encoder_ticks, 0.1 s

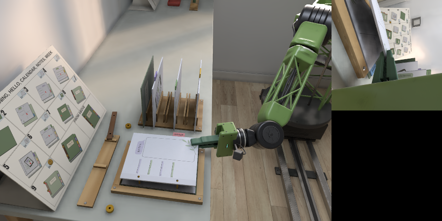R joints -16 80 44 66 -56 38, 1312 179 55, 84 -54 -4, 6 2 100, 3. Torso joints 634. Base. Camera 1727 563 659, -49 -59 -64, -77 64 1
1861,2961,2551,2799,1411,2485,3,634,0,0,2048

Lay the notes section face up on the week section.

1861,2971,2544,2795,1408,2491,0,634,0,0,2048
